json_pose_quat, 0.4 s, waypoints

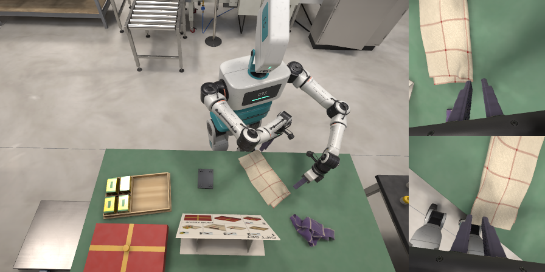R 277 38 870, 7 -24 -97, 24 -94 25, 22. L 549 105 866, 3 -28 -96, -23 93 -28, 22. Base. Camera 748 -544 2017, -50 20 -84, 35 94 2
{"right": {"position": [0.277, 0.038, 0.870], "rotation": [0.126, 0.984, 0.124, 0.020], "gripper": 0.022}, "left": {"position": [0.549, 0.105, 0.866], "rotation": [0.002, 0.118, -0.983, 0.142], "gripper": 0.022}, "base": [0.000, 0.000, 0.000]}

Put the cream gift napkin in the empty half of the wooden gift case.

{"right": {"position": [0.352, -0.022, 0.893], "rotation": [-0.007, 0.945, 0.316, 0.078], "gripper": 0.025}, "left": {"position": [0.551, 0.123, 0.893], "rotation": [0.080, 0.320, -0.942, 0.063], "gripper": 0.026}}
